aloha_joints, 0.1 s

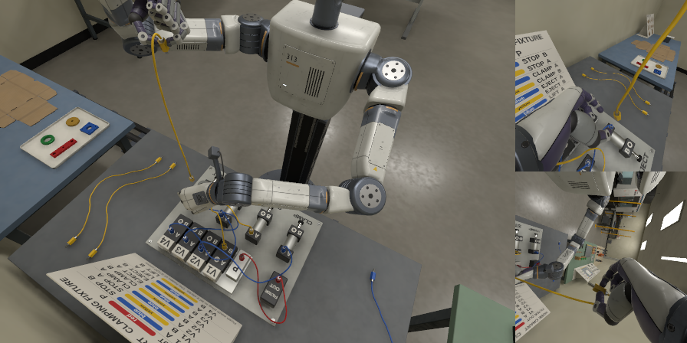R joints 94 47 -37 91 126 -88 -85, 487 -166 615, 63 53 -57, -64 77 0, 3, tips 17 34 106, 18 57 108, 7 45 63, -10 43 56, -22 42 51. L joints 64 14 -66 82 81 -57 36, 539 -139 205, -45 -48 -75, -80 59 10, 21, tips 15 -22 124, 15 -72 125, 7 -43 74, -9 -40 66, -21 -39 59. Torso joints 764. Base. Camera 814 210 897, -51 -26 -82, -50 87 3
[1.119, 0.242, -1.159, 1.426, 1.411, -0.986, 0.620, 0.21, 0.015, -0.022, 0.124, 0.015, -0.072, 0.125, 0.007, -0.043, 0.074, -0.009, -0.040, 0.066, -0.021, -0.039, 0.059, 1.649, 0.813, -0.640, 1.587, 2.198, -1.538, -1.479, 0.03, 0.017, 0.034, 0.106, 0.018, 0.057, 0.108, 0.007, 0.045, 0.063, -0.010, 0.043, 0.056, -0.022, 0.042, 0.051, 0.764, 0.000, 0.000, 0.000]

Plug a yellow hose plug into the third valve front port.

[1.125, 0.229, -1.168, 1.453, 1.368, -0.971, 0.660, 0.22, 0.015, -0.022, 0.124, 0.015, -0.072, 0.125, 0.007, -0.044, 0.074, -0.009, -0.040, 0.066, -0.021, -0.039, 0.058, 1.649, 0.813, -0.640, 1.588, 2.197, -1.537, -1.478, 0.00, 0.017, 0.043, 0.102, 0.022, 0.045, 0.099, 0.007, 0.046, 0.063, -0.010, 0.043, 0.056, -0.021, 0.041, 0.052, 0.764, 0.000, 0.000, 0.000]
